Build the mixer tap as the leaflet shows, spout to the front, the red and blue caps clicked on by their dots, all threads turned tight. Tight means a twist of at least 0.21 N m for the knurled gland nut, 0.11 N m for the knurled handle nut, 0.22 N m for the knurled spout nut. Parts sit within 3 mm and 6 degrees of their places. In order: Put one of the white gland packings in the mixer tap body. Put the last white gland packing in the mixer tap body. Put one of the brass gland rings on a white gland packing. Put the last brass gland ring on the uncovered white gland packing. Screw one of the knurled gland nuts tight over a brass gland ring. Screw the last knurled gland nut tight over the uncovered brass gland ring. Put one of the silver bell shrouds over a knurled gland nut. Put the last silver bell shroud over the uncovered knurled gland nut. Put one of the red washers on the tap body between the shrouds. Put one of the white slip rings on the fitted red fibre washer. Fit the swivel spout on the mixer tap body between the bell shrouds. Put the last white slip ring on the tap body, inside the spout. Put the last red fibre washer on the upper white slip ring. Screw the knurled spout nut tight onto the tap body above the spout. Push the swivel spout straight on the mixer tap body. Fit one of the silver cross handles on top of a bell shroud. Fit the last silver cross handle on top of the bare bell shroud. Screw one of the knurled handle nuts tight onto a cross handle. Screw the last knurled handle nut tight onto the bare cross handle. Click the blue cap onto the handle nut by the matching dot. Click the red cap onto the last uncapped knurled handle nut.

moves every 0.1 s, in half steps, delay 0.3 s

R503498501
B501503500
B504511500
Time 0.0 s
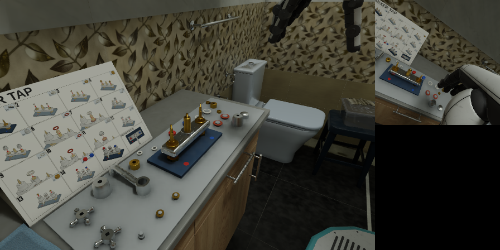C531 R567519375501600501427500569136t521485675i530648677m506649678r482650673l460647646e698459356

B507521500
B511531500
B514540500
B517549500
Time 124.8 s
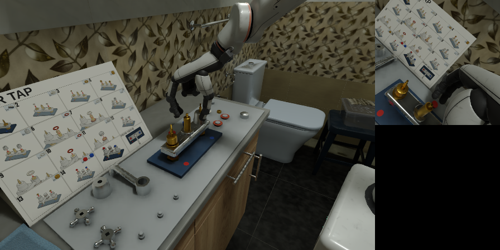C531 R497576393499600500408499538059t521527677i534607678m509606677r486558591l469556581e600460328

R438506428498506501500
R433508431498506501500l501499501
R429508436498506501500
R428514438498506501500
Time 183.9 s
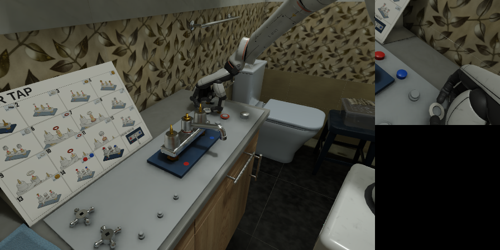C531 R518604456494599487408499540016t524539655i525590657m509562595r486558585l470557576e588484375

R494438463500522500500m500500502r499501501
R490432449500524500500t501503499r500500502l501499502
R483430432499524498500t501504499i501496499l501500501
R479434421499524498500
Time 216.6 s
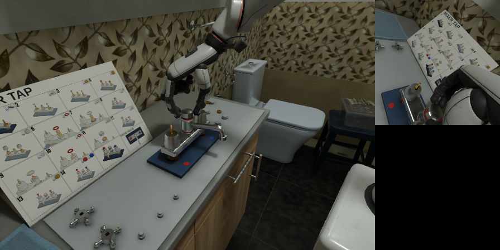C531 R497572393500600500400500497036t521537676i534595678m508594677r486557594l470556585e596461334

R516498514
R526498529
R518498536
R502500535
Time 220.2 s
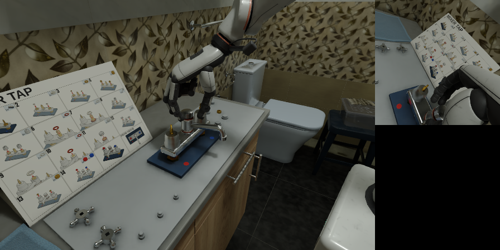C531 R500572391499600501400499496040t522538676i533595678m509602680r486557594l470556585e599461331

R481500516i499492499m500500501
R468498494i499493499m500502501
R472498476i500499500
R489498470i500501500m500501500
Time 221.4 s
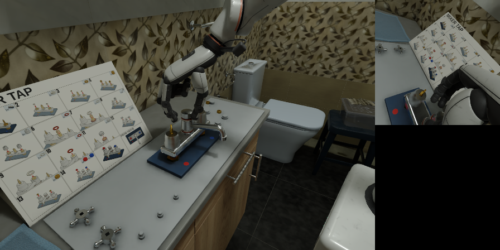C531 R497572387499600501400499497035t523539676i533595678m509596678r486557594l470556585e598460330

R504500552t498498500
R504500568t499499500m499494498
R503502562m499491498
R497500547m500494498
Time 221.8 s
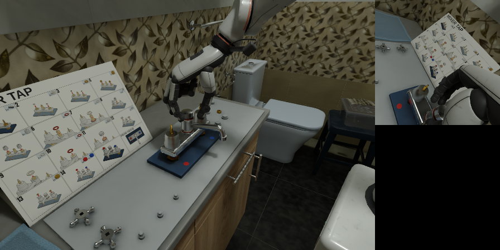C531 R500572391499600501400499496040t522538676i533595678m510603679r486557594l470556585e599461331

R482500518i499492499m500499500
R467498492i499493499m500501500
R472498476i500499500m500502501
R490498472
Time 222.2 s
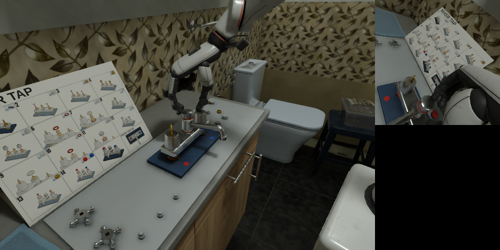C531 R498572400499600500400499497036t521537676i534596678m509594677r486557594l470556585e594463338

R510498472i500502500
R519500472
R516500483t505502500
Rt504503500
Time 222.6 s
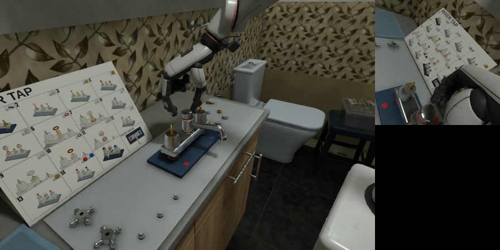C531 R495572396500600501400500497039t518535676i534595678m509595678r486557594l470556585e595462335

Rt501501500
R502498499t499500500
R504498500
R516496514
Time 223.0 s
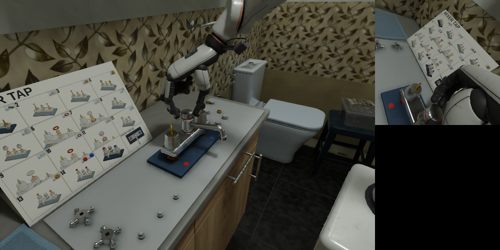C531 R497572393499600501400499497037t522537677i533596678m509595678r486557594l470556585e596461334

R526496529
R517496534
R502500530i499495499
R482500514i499492499
R469500491i499493499
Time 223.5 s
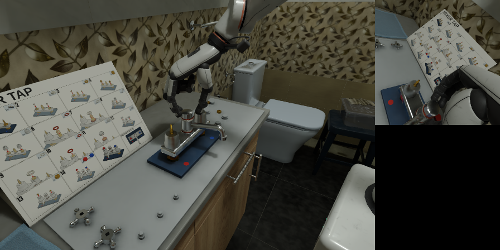C531 R500572396499600501400499497040t521537676i534600679m509595678r486557594l470556585e597461334

R475498477i500498500
R488498472i500501500
R498498465
R501498454t504502500
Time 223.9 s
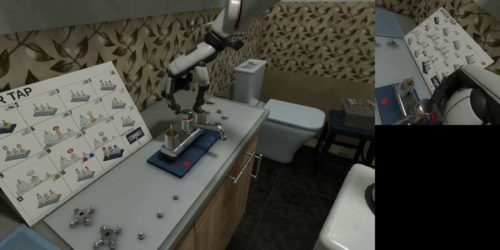C531 R495572398500600500400500497036t521537676i533594678m509595678r486557594l470556585e593463337

R505498457t507506500
R508500464t508509499
R523500475t504509499
R537500485t500503499
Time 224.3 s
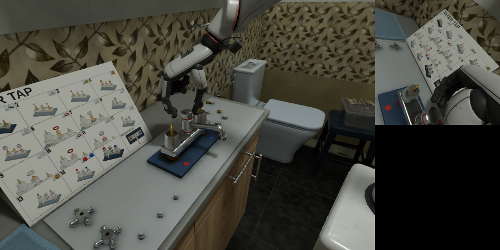C531 R495572391500600501400500497043t518531677i533595678m509595678r486557594l470556585e596461333

R532498506t498499500
R516498526t498497500
R505500549
R503500563m499493498
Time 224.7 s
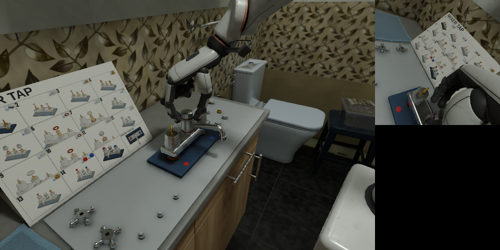C531 R499572387499600501400499497034t524540676i533595678m509595678r486557594l470556585e600460329

R502500555m499490497
R497500542
R481500516i499492499m500499500
R470500493i499493499m500502501
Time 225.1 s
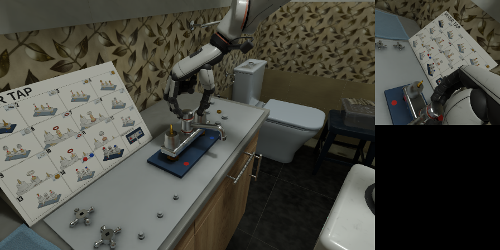C531 R500572396499600500400499496041t522537676i535602679m509596678r486557594l470556585e596462335

R475498477i500498500
R487498471i500501500
R498498465
R502500456t504503500
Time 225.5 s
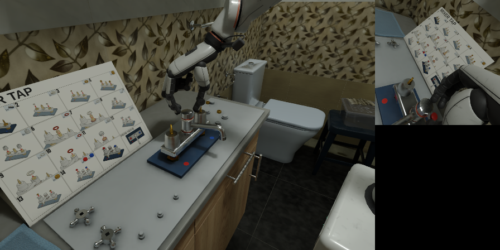C531 R495572398500600500400500497036t522537676i533594678m509595678r486557594l470556585e593463337

R503498458t506506500
R507498465t506509500
R524498476t504509499
R538500487t500503500
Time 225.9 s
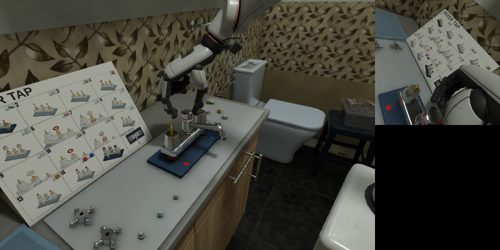C531 R495572391500600501400500497043t518531677i533595678m509595678r486557594l470556585e596461333

R532498506t499499500
R516498526t498497500
R504500547
R503502563m499493498
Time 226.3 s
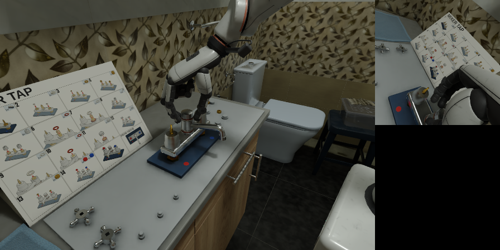C531 R499572387499600501400499497034t523540676i533595678m509596678r486557594l470556585e600460329

R503502557m499490497
R498500544
R481500516i499492499m500499500
R469498491i499493499m500502501
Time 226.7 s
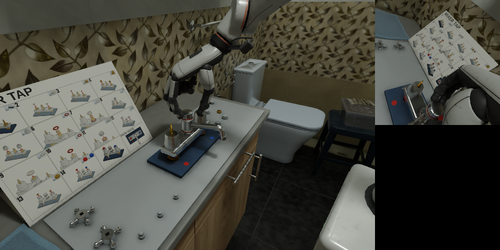C531 R500572396499600500400499496041t522537676i535602679m509596678r486557594l470556585e596462335

R472498476i500498500
R491498473i500501500
R510498475
R520500474
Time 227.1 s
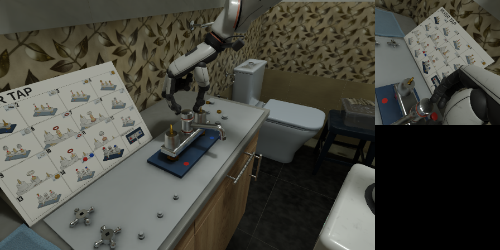C531 R495572398500600500400500497036t522537676i533594678m509595678r486557594l470556585e593463337

R516498483t505503500
hold
Rt500501500
hold
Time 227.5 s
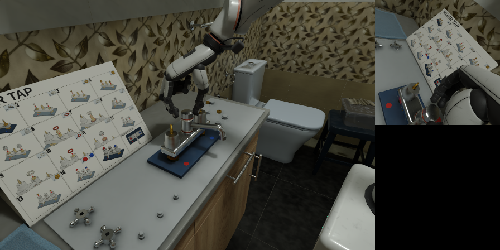C531 R497573393499600501400499497038t521536677i534595678m509595678r486557594l470556585e596461334

Rt499500500i500498500m500497500
Ri500496500m500495500
Ri500496500m500495500
Ri500496500m500495500
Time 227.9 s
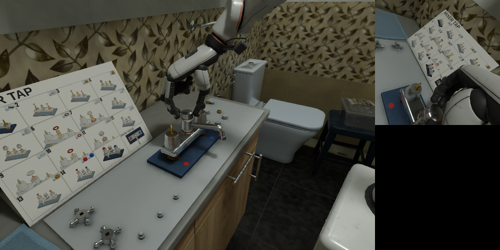C531 R497572393499600501400499497036t522537677i534595678m509595678r486557594l470556585e596461334

Ri500496500m500495500
Ri500496500m500499500
Ri500495500
Rt500507498i500498499m500496498r500500499
Rt501517496i499494498m500491497r500500496l500500497
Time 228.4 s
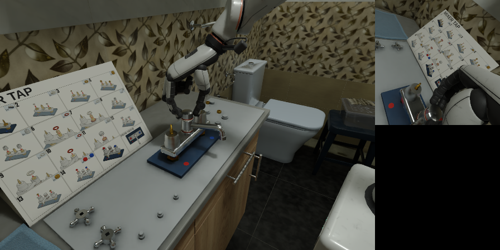C531 R497572393499600501400499497031t521537677i534589678m509589679r486557594l470556585e596461334

Rt502521495i498492497m500489496l501500496
R502498499500504500500r500500496
R503498501500522500500t502520495i498491497m499489496r500500496l501501496
R503498501500538500500t502521494i498490497m499488495r500500496
R503498501500546500500t501523494i498489497r500501496l501501497
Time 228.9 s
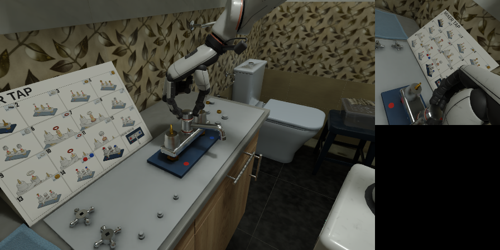C531 R497573393499600501400499498027t522540676i533588678m509588678r486557590l470556581e596461334

R503500501500546500500t502527492i498487496m500486494r500501496l500501497
R503500501500540500500r500501496l500501497
R503498501500536500500r499501496l500501497
R502500499502534499500t501527492r499501497l500501497
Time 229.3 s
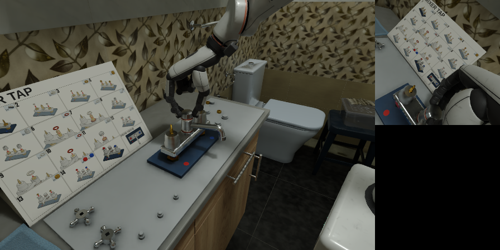C531 R497573394500600500404500530026t522540676i533588678m509587678r486557585l470557577e600460328

R502500499502530499500
R503500501500530500500r500502498l500501498
R503500501500530500500
R504500500500530500500
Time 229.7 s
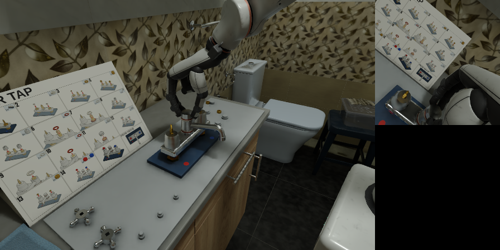C531 R497572394500600500415500553026t522540676i534588678m509587678r486558581l469559573e602459326

R503500501500532500500r499502499
R503500501502534499500
R503500501501538497500
R503500501499544498500
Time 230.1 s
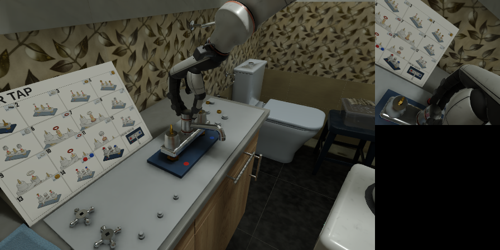C531 R497572394499600500430500571026t522540676i534588678m509587678r486560579l469560572e602459324

R503500501500548500500
R503500501500548500500
R503500501500548500500
R503500501499548498500
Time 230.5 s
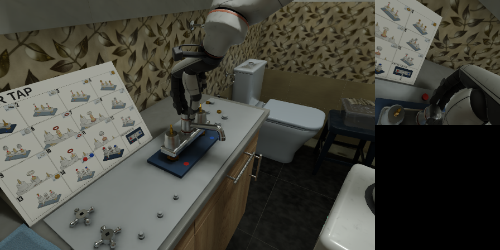C531 R497572394499600500456500590026t522540676i534588678m509587678r485561579l469560572e599460324

R503500501499550498500
R504500500499548498500
R504500500499548498500
R504500500499548498500
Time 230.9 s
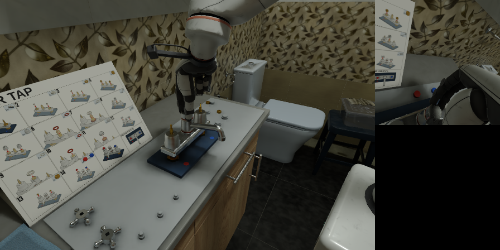C531 R497572394499600500487500599026t521540676i534587678m509587678r485561579l469560572e594461325

R504500500499550498500
R504500500497548499500
R504500500497548499500
R506500499497548499500t506528491
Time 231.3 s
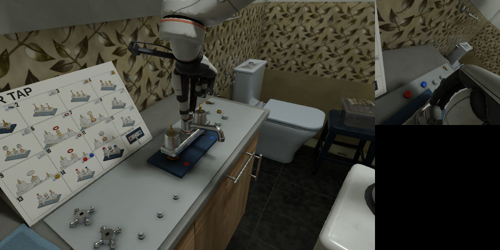C531 R497572394499600501528499596026t520540676i534587678m510588678r485561579l469560572e582464328

R506500499497550499500
R505500497497550499500
R505500497497550499500t509528492m498484494
R504500500498548501500
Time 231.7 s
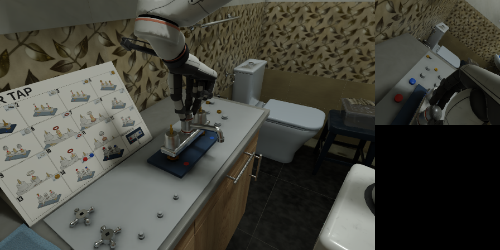C531 R497572394499600501561500580027t517540676i534587678m510589678r485561579l469560572e573469332

R504500500498548501500t512528492
R504500498497548499500
R504500498497550499500
R505500497496550502500t515527492
